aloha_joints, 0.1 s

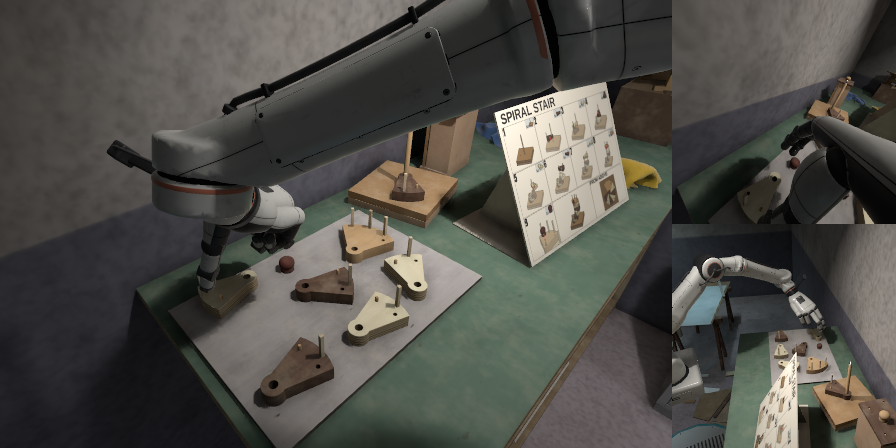R joints -17 46 70 -69 76 112, 816 64 960, 35 -1 -94, 5 -100 2, 115, tips 21 -2 177, 34 134 178, 9 134 178, -14 57 94, -30 55 85. Torso joints 530. Base. Camera 447 425 1349, 38 -73 -56, -89 -46 -1
[-0.300, 0.798, 1.227, -1.210, 1.330, 1.947, 0.84, 0.021, -0.002, 0.177, 0.034, 0.134, 0.178, 0.009, 0.134, 0.178, -0.014, 0.057, 0.094, -0.030, 0.055, 0.085, 0.530, 0.000, 0.000, 0.000]

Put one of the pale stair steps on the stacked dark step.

[-0.328, 0.866, 1.188, -1.222, 1.367, 2.030, 0.84, 0.021, -0.002, 0.177, 0.034, 0.134, 0.178, 0.009, 0.134, 0.178, -0.015, 0.057, 0.094, -0.030, 0.055, 0.084, 0.530, 0.000, 0.000, 0.000]
